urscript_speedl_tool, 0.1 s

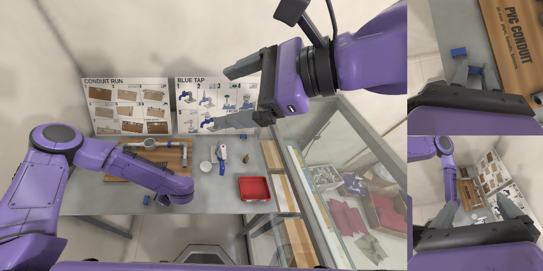R 45 182 243, -72 58 38, 19 -37 91, 94. L -188 660 239, -57 79 23, 38 0 92, 32. Base. Camera 677, 0 77 64, 100 0 0

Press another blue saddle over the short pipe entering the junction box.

speedl(in_tool([0.000, 0.000, 0.000, 0.00, 0.00, 0.00]), a=5) # right
rq_move(0) # right
speedl(in_tool([0.123, 0.063, -0.012, 0.10, -0.01, -0.13]), a=5) # left
rq_move(198) # left
set_base([0.000, 0.000, 0.00])
